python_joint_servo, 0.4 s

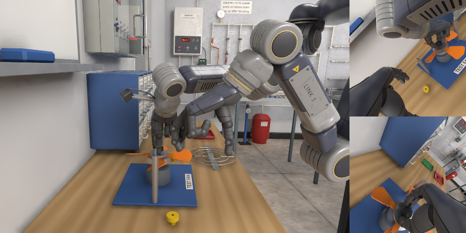R joints -41 66 28 25 -60 -101 108, 575 6 117, 0 0 -100, 15 -99 0, 20, tips 15 29 124, 23 63 125, 6 65 125, -10 43 56, -22 41 51. L joints -10 23 24 116 8 -104 -25, 464 219 197, 0 0 -100, -97 26 0, 84, tips 15 3 124, 24 -97 126, 7 -96 125, -10 -40 66, -21 -39 59. Torso joints 536. Base. Camera 521 693 359, 1 -98 -21, -100 -1 2
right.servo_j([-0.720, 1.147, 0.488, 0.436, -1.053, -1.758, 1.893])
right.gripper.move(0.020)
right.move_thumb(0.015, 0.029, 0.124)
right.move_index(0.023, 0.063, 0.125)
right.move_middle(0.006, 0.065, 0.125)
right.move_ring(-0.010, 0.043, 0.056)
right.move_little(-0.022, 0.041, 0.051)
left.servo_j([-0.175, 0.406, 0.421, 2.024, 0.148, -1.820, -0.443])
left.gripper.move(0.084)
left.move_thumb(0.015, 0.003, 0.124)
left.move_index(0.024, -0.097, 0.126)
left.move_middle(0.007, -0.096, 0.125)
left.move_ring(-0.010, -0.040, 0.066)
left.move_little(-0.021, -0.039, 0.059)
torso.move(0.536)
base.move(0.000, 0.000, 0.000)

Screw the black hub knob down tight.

right.servo_j([-0.799, 0.992, 0.483, 0.748, -1.045, -1.668, 1.539])
right.gripper.move(0.026)
right.move_thumb(0.015, 0.026, 0.124)
right.move_index(0.023, 0.067, 0.125)
right.move_middle(0.006, 0.069, 0.125)
right.move_ring(-0.010, 0.042, 0.056)
right.move_little(-0.021, 0.041, 0.051)
left.servo_j([-0.175, 0.407, 0.421, 2.025, 0.148, -1.821, -0.443])
left.gripper.move(0.085)
left.move_middle(0.007, -0.097, 0.125)
left.move_little(-0.022, -0.039, 0.059)
